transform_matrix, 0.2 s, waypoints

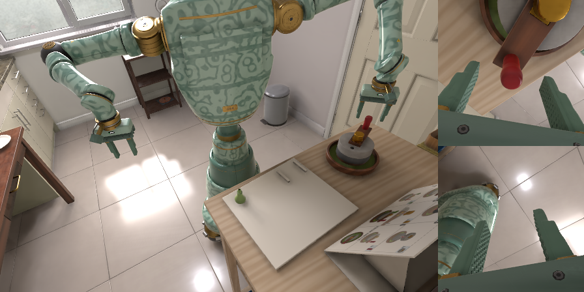R 298 -390 233, 0 0 -100, -1 -100 0, 50. L 258 524 167, -1 -1 -100, -54 -84 1, 69. Base. Camera 928 -99 738, -75 3 -66, 14 98 -11
right matrix: 1.000 -0.010 -0.001 0.298 -0.010 -1.000 -0.004 -0.390 -0.001 0.004 -1.000 0.233; gripper: 0.050
left matrix: 0.842 -0.539 -0.008 0.258 -0.539 -0.842 -0.006 0.524 -0.003 0.009 -1.000 0.167; gripper: 0.069
base: 0.000 0.000 0.000

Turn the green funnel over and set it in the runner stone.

right matrix: 1.000 0.000 -0.001 0.315 0.000 -1.000 0.000 -0.338 -0.001 0.000 -1.000 0.223
left matrix: 0.839 -0.544 -0.009 0.261 -0.544 -0.839 -0.001 0.513 -0.007 0.006 -1.000 0.210
base: 0.000 0.000 -0.001
